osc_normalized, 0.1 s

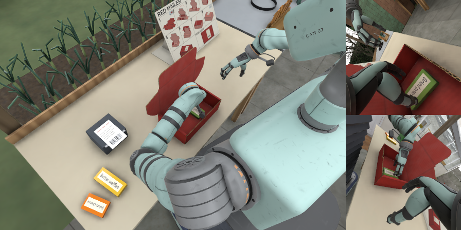R 382 -272 142, 1 2 -100, 42 91 2, 70, tips 13 -2 104, 18 81 106, 3 81 105. L 392 -84 63, 22 6 -97, -25 97 0, 56, tips 12 -4 105, 18 -72 105, 3 -73 105. Base. Camera 3 333 829, 43 -32 -84, -57 -82 3

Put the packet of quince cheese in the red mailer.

[0.000, 0.000, 0.000, 0.000, 0.000, 0.000, -0.73, 0.000, 0.000, 0.000, 0.000, 0.000, 0.000, 0.000, 0.000, 0.000, 0.001, 0.000, 0.094, 0.000, 0.000, 0.000, -0.58, 0.000, -0.008, 0.000, 0.000, 0.000, 0.000, 0.000, 0.000, 0.000, 0.000, 0.000, 0.000]
